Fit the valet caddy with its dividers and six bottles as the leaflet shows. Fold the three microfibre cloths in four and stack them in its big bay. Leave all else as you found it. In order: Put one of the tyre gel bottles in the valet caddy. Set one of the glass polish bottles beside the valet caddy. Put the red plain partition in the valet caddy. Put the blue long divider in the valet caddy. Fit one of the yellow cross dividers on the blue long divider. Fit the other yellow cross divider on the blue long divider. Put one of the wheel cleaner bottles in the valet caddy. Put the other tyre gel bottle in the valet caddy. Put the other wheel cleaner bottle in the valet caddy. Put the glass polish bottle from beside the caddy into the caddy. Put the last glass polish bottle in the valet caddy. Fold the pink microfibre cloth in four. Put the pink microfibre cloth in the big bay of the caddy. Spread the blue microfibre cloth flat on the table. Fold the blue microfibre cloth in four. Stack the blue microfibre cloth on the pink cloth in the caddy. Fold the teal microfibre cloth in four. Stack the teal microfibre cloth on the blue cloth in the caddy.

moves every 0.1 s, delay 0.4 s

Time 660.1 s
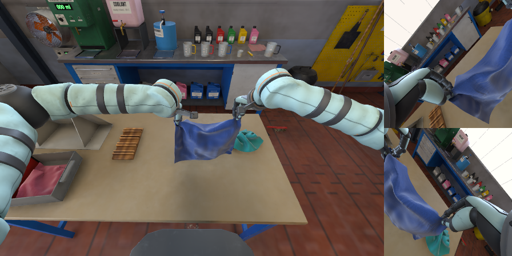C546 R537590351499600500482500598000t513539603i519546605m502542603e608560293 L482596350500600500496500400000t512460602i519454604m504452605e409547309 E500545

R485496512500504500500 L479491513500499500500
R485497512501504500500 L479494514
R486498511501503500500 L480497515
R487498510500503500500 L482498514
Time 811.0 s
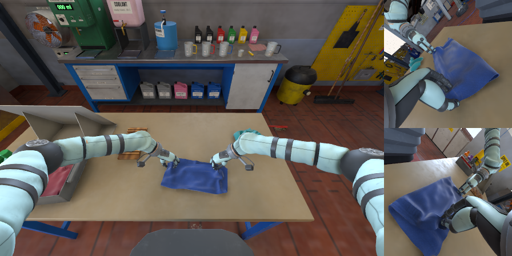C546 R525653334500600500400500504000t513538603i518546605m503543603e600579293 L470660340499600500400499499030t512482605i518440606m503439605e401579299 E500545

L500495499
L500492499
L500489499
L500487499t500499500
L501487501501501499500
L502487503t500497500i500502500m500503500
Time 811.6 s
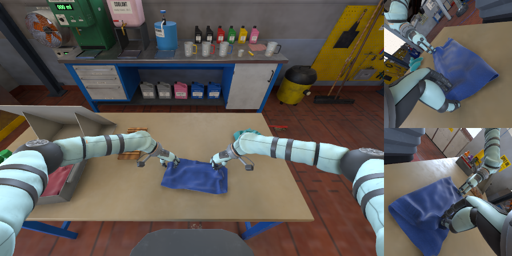C546 R525653334500600500400500504000t513538603i518546605m503543603e600579293 L470660340499600500400499499032t512483605i518439606m503438605e401579299 E500545

L503490506500502500500t500494499i500504499m500502499
L504493509500503500500t500497500i500503500m500502500
L505495510500503500500t500495499i500503500m500501500
L505496510500503500500t501487497i500508498m500505499
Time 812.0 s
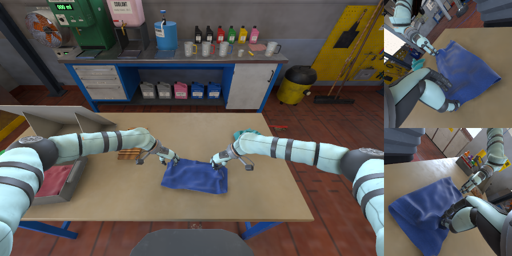C546 R525653334500600500400500504000t513538603i518546605m503543603e600579293 L470654341500600501400500500031t513482605i518439606m503438605e400575300 E500545

L505496510500503500500t500498500i500503500m500504500
L504497508500503500500t500496499i500504499m500502499
L503498506t501487495i499510497m500505498
L502498504501501500500t500502500i500499500m500500501
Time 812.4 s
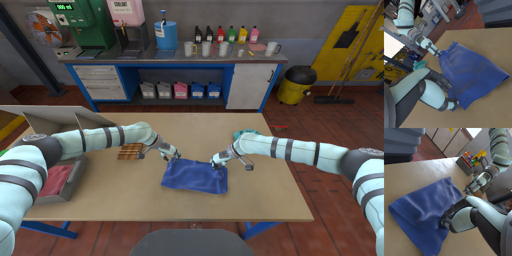C546 R525653334500600500400500504000t513538603i518546605m503543603e600579293 L472652345500600500400500504023t513477604i518443605m503441605e404576302 E500545

Lt501493498i500504499m500503500
L500498499t499509503i501494502m500499501
L500498499500500500500t500500501i500500501m500501500
Lt499507503i500496502m500500501
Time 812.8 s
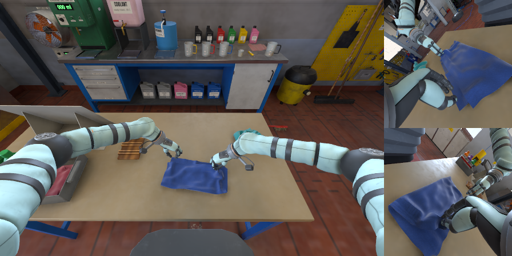C546 R525653334500600500400500504000t513538603i518546605m503543603e600579293 L474651349500600500400500507005t513466601i517452603m503446604e408577303 E500545

Li500498501
Lt500504501
hold
L500501499500501500500
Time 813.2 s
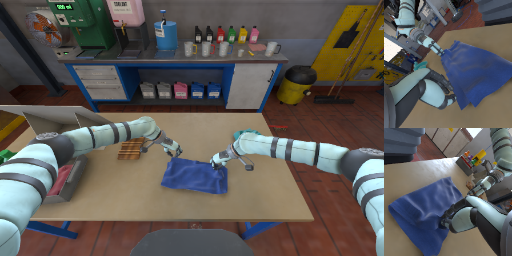C546 R525653334500600500400500504000t513538603i518546605m503543603e600579293 L474651349500600501400500508010t513470603i518448605m503446605e408577303 E500545

L501504499
L501506500500502500500
L501506500
L502507500500502500500
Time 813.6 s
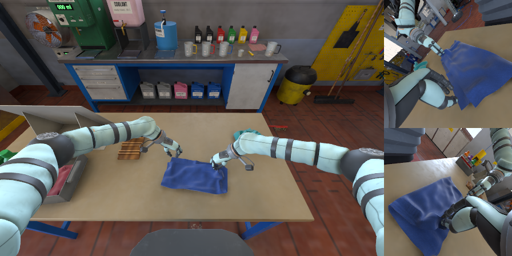C546 R525653334500600500400500504000t513538603i518546605m503543603e600579293 L474651349500600501400500508015t513474605i518447606m503446605e408577303 E500545

L502508500500503500500i500501500m500501500
L502508500500502500500
L502508500500502500500
L501507500500502501500
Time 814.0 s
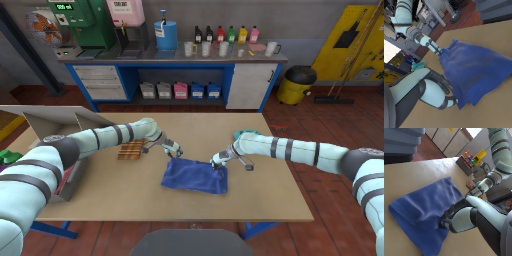C546 R525653334500600500400500504000t513538603i518546605m503543603e600579293 L475655350500600500401500512015t513475605i518446606m503446605e411580303 E500545

L501506500500502500500t500499500
L501504500
L501502500501501500500
hold
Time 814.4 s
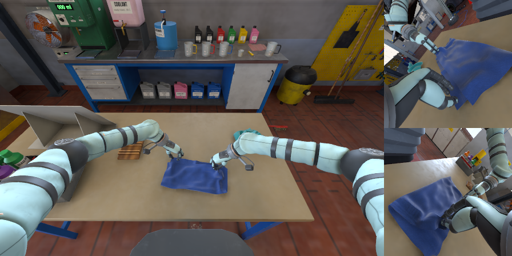C546 R525653334500600500400500504000t513538603i518546605m503543603e600579293 L475659350500600500401500515015t513475605i518447606m503447605e415583303 E500545

hold
R501499498499501500500
R503499498499502500500
R504499498500503500500 L500499499
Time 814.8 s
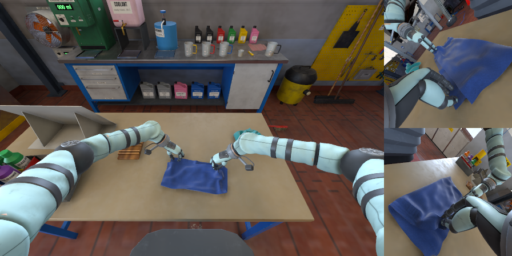C546 R525653334500600500400500504000t513538603i518546605m503543603e600579293 L476661351500600500401500517014t513474605i518447606m503447605e417585303 E500545

R505500498500504500500
R505500497500504500500 Lt500501500
R505500497500504500500
R504502498500503500500
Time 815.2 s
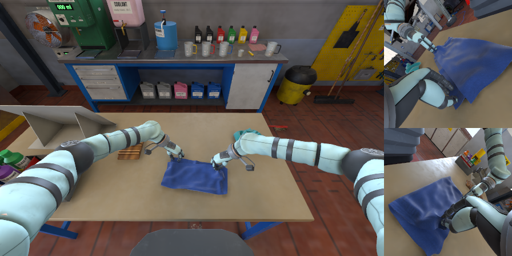C546 R526654334500600499400500506000t513538603i518546605m503543603e600579293 L476661351500600500401500517013t513473605i518447606m503447605e417585303 E500545

R503503499500503500500
R502504499
R501505499500501500500
R500505499500501500500 Li500499499
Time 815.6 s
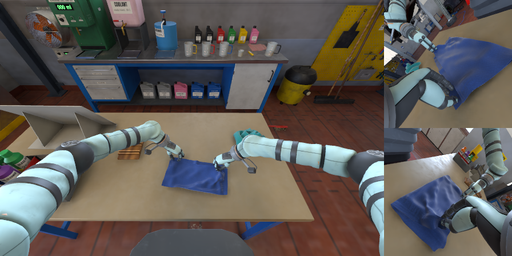C546 R529654333500600499401500512000t514538603i518546605m503543603e602579291 L476661351500600500401500517014t513474605i518448606m503448605e417585303 E500545

R500504499500502499500
R501504499 Lt499500500
R501503500
R500502500 Li500500501
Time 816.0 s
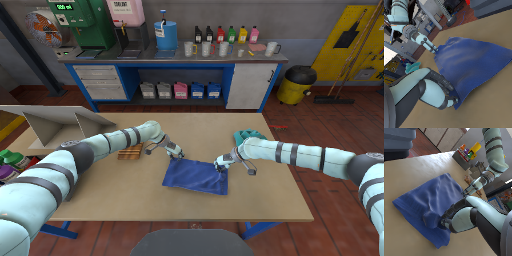C546 R530657333500600499401500515000t514538603i518546605m503543603e603580290 L476661351500600500401500517014t513474604i518448606m503448605e417585303 E500545

R500501499501501500500
Lm501499500
R500499499500500500500 Li500501500
hold
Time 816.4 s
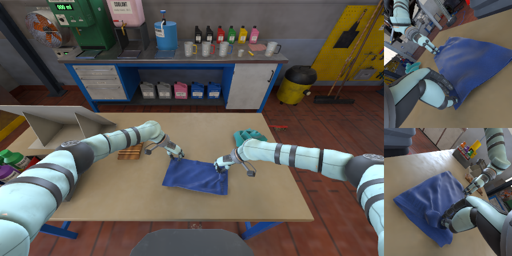C546 R530659333500600499401501516000t514538603i518546605m503543603e602582290 L476661351500600500401500517014t512474604i518447605m503448605e417585303 E500545

Lm499500500
Lt501500500m499500500
hold
Rt504530481
